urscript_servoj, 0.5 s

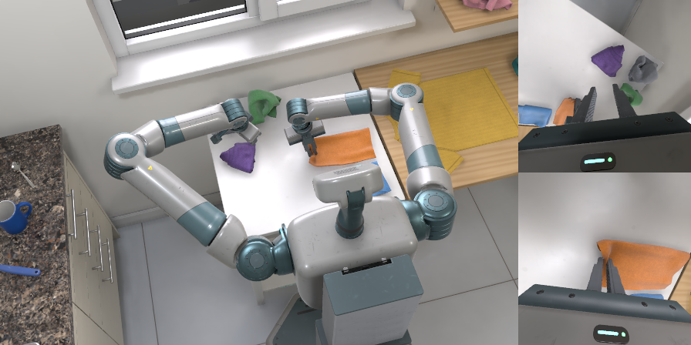R joints 81 16 -93 96 -101 96 81, 576 -48 797, 0 -18 -98, 0 -98 18, 10. L joints 122 43 -118 124 89 -60 24, 574 171 981, 31 -15 -94, 79 58 17, 40. Torso joints 636. Base. Camera -530 254 2536, 52 -5 -85, -22 -97 -8
servoj([1.4179, 0.2837, -1.6242, 1.6816, -1.7625, 1.6676, 1.4063]) # right
rq_move(236) # right
servoj([2.1236, 0.7479, -2.0627, 2.1606, 1.5557, -1.0548, 0.4264]) # left
rq_move(176) # left
set_torso([0.636])
set_base([0.000, 0.000, 0.0000])

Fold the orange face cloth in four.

servoj([1.4403, 0.3378, -1.5769, 1.7357, -1.7237, 1.6595, 1.4103]) # right
rq_move(242) # right
servoj([2.1244, 0.7480, -2.0626, 2.1619, 1.5554, -1.0552, 0.4277]) # left
set_base([0.000, 0.000, 0.0001])
